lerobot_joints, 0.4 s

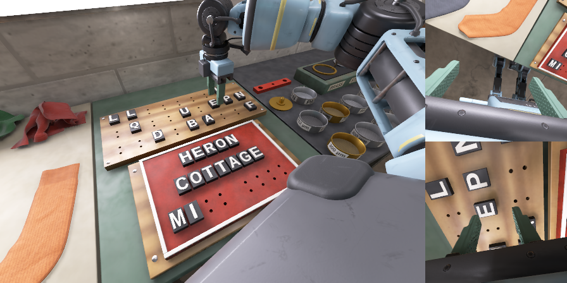R joints 143 51 -105 87 -79 90 -44, 579 -343 867, -1 0 -100, -98 19 0, 50. L joints 169 43 -83 103 -47 115 -108, 378 210 1134, 0 0 -100, 0 -100 0, 110. Torso joints 273. Base. Head -38 48. Camera 216 -48 1171, 53 -41 -74, -61 -79 0
{"right_j1.pos": 142.7, "right_j2.pos": 50.8, "right_j3.pos": -104.5, "right_j4.pos": 86.6, "right_j5.pos": -79.1, "right_j6.pos": 90.2, "right_j7.pos": -44.5, "right_grip.pos": 45, "left_j1.pos": 169.0, "left_j2.pos": 43.4, "left_j3.pos": -83.2, "left_j4.pos": 103.2, "left_j5.pos": -47.0, "left_j6.pos": 115.2, "left_j7.pos": -108.1, "left_grip.pos": 100, "t1.pos": 272.8, "forward.pos": 0.0, "left.pos": 0.0, "turn_left.pos": 0.0, "pan.pos": -37.9, "tilt.pos": 48.0}

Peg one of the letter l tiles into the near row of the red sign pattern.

{"right_j1.pos": 139.0, "right_j2.pos": 44.9, "right_j3.pos": -103.9, "right_j4.pos": 63.7, "right_j5.pos": -79.9, "right_j6.pos": 90.8, "right_j7.pos": -61.1, "right_grip.pos": 45, "left_j1.pos": 168.9, "left_j2.pos": 43.5, "left_j3.pos": -83.2, "left_j4.pos": 103.3, "left_j5.pos": -47.1, "left_j6.pos": 115.1, "left_j7.pos": -108.1, "left_grip.pos": 100, "t1.pos": 273.3, "forward.pos": -0.2, "left.pos": -0.1, "turn_left.pos": 0.0, "pan.pos": -37.9, "tilt.pos": 48.0}
